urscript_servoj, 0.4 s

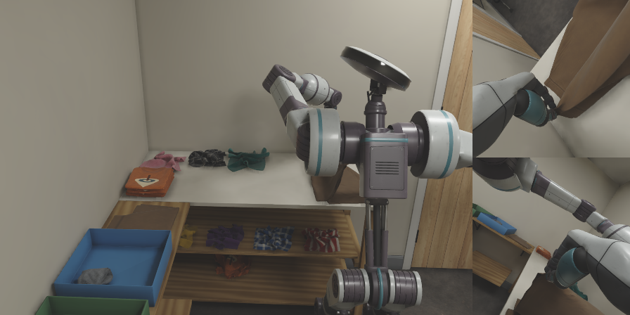R joints 73 61 -59 135 116 -33 -48, 452 5 1027, 0 62 -79, -1 79 62, 0, tips 20 46 153, 30 58 153, 5 57 153. L joints 131 17 -123 72 105 -56 -50, 880 70 951, 30 54 -79, 1 83 56, 0, tips 23 -54 152, 30 -75 153, 6 -70 154. Torso joints 447. Base. Camera -1354 394 1815, 91 6 -41, 6 -100 0
servoj([1.2686, 1.0594, -1.0254, 2.3521, 2.0165, -0.5675, -0.8307]) # right
rq_move(255) # right
set_thumb([0.020, 0.046, 0.153]) # right
set_index([0.030, 0.058, 0.153]) # right
set_middle([0.005, 0.057, 0.153]) # right
servoj([2.2898, 0.2951, -2.1507, 1.2618, 1.8401, -0.9837, -0.8736]) # left
rq_move(255) # left
set_thumb([0.023, -0.054, 0.152]) # left
set_index([0.030, -0.075, 0.153]) # left
set_middle([0.006, -0.070, 0.154]) # left
set_torso([0.447])
set_base([0.000, 0.000, 0.0000])

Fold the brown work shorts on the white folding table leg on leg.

servoj([1.2232, 1.0927, -1.0001, 2.3428, 2.0983, -0.5687, -0.9316]) # right
set_thumb([0.025, 0.076, 0.139]) # right
set_index([0.028, 0.039, 0.144]) # right
set_middle([0.007, 0.049, 0.148]) # right
servoj([2.2878, 0.2720, -2.1590, 1.2518, 1.8276, -0.9868, -0.8569]) # left
set_thumb([0.025, -0.083, 0.138]) # left
set_index([0.029, -0.057, 0.147]) # left
set_middle([0.007, -0.060, 0.149]) # left
set_base([0.000, 0.000, -0.0001])
